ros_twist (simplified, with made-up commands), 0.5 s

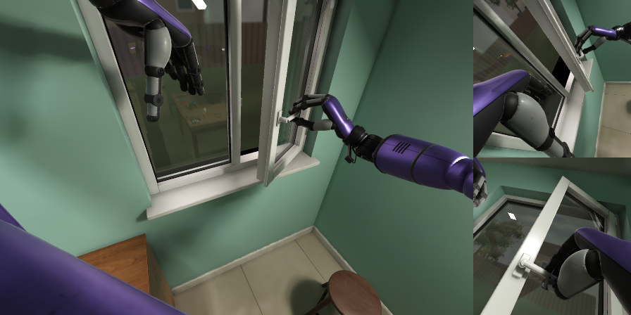R 990 89 1470, 23 94 -27, 20 22 95, 5, tips 26 59 218, 36 90 217, 8 92 218, -22 92 213, -48 94 192. L 552 369 1650, 0 0 -100, -100 0 0, 168, tips 26 19 216, 37 -182 218, 7 -183 219, -22 -184 213, -49 -181 180. Camera 119 32 1836, 75 29 -59, 36 -93 -1

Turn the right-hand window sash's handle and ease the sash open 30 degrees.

right_twist: {linear: {x: -0.003, y: -0.008, z: -0.002}, angular: {x: -0.01, y: 0.00, z: 0.02}}
right_gripper: {position: 0.000}
right_thumb: {thumb_x: 0.001, thumb_y: -0.002, thumb_z: 0.001}
right_index: {index_x: 0.000, index_y: -0.002, index_z: 0.000}
right_middle: {middle_x: -0.002, middle_y: 0.003, middle_z: 0.001}
right_ring: {ring_x: -0.001, ring_y: -0.004, ring_z: 0.000}
right_little: {little_x: 0.000, little_y: -0.002, little_z: 0.000}
left_twist: {linear: {x: 0.000, y: 0.000, z: 0.000}, angular: {x: 0.00, y: 0.00, z: 0.00}}
left_gripper: {position: 0.168}
left_thumb: {thumb_x: 0.000, thumb_y: 0.000, thumb_z: 0.000}
left_index: {index_x: 0.000, index_y: 0.000, index_z: 0.000}
left_middle: {middle_x: 0.000, middle_y: 0.000, middle_z: 0.000}
left_ring: {ring_x: 0.000, ring_y: 0.000, ring_z: 0.000}
left_little: {little_x: 0.000, little_y: 0.000, little_z: 0.000}
